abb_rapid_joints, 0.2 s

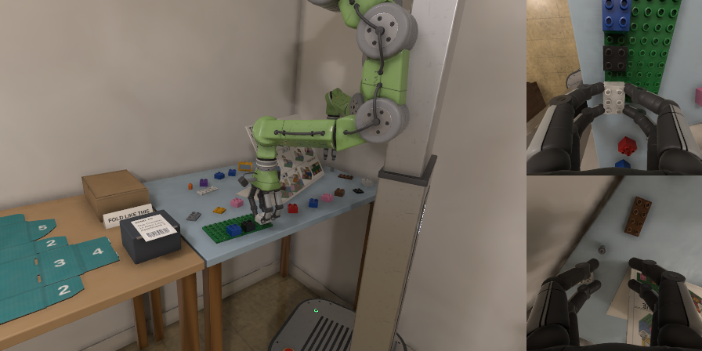R joints 51 -32 43 86 140 118 -23, 259 -415 86, 0 0 -100, -38 93 0, 41, tips 19 -29 146, 18 29 147, -18 29 147, -18 -29 147. L joints -2 -50 32 101 149 100 -52, 232 192 38, 0 0 -100, 92 -40 0, 25, tips 18 20 146, 18 -21 146, -18 -21 146, -18 20 145. Torso joints 837. Base. Camera -203 920 467, 49 -80 -34, -85 -53 3
T_ROB_R: MoveAbsJ [50.6,-32.5,42.7,85.7,140.1,118.4,-22.7], vmax, fine, tool0;
T_ROB_R: g_MoveTo 41.4;
T_ROB_R: Set_thumb [18.5,-28.8,146.3];
T_ROB_R: Set_index [18.4,28.7,146.5];
T_ROB_R: Set_middle [-18.4,29.0,146.7];
T_ROB_R: Set_ring [-18.4,-28.9,146.7];
T_ROB_L: MoveAbsJ [-2.4,-50.0,32.2,100.6,149.2,99.5,-51.6], vmax, fine, tool0;
T_ROB_L: g_MoveTo 24.8;
T_ROB_L: Set_thumb [18.5,19.7,145.8];
T_ROB_L: Set_index [18.4,-21.0,145.9];
T_ROB_L: Set_middle [-18.4,-20.6,145.7];
T_ROB_L: Set_ring [-18.4,20.2,145.4];
Set_torso [836.9];
Set_base [0.0,0.0,0.0];

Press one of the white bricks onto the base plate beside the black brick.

T_ROB_R: g_MoveTo 41.2;
T_ROB_R: Set_index [18.4,28.8,146.5];
T_ROB_R: Set_middle [-18.4,29.1,146.7];
T_ROB_R: Set_ring [-18.4,-29.0,146.6];
T_ROB_L: MoveAbsJ [-1.7,-50.0,32.3,100.4,149.2,99.5,-53.2], vmax, fine, tool0;
T_ROB_L: g_MoveTo 9.8;
T_ROB_L: Set_thumb [18.4,-7.2,132.8];
T_ROB_L: Set_index [18.4,19.0,123.9];
T_ROB_L: Set_middle [-18.4,18.1,124.4];
T_ROB_L: Set_ring [-18.4,-16.8,126.4];
Set_base [0.0,0.1,0.0];
